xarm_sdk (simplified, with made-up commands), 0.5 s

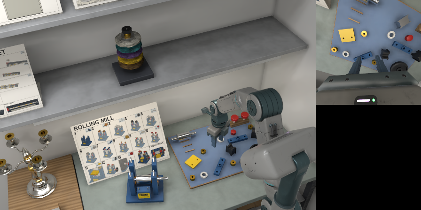R 538 3 139, 0 0 -100, 45 -89 0, 42. Base. Camera -442 553 1417, 71 -20 -68, -33 -94 -6
arm.set_servo_cartesian([537.6, 2.8, 138.5, -179.8, 0.1, 26.7])
arm.set_gripper_position(328)
base.move(0.0, 0.0, 0.0)

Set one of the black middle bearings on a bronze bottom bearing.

arm.set_servo_cartesian([543.6, -78.9, 91.1, -180.3, 0.1, 16.8])
